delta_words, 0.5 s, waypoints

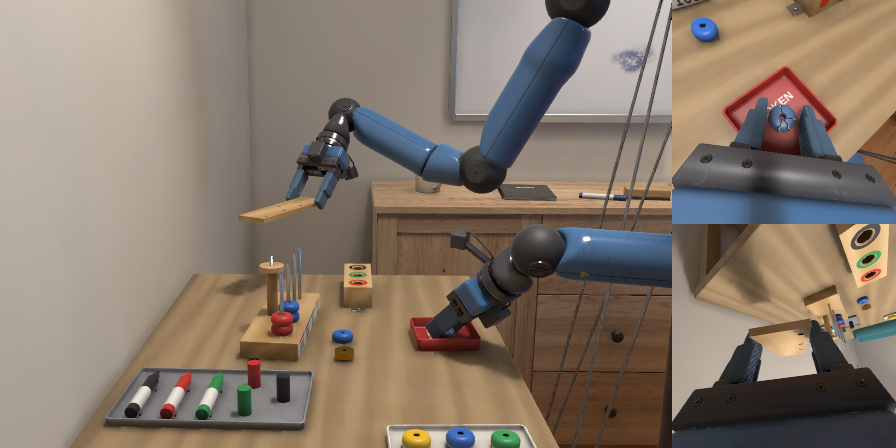R -60 289 1483, -37 71 -60, 85 0 -52, 58. L 177 427 1130, -49 70 53, 73 0 68, 41. Base. Camera 1213, 0 22 97, 100 0 0

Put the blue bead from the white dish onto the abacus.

R right 0 tipaway 0 close 12 L left 3 up 122 near 102 tipnear 1 ccw 3
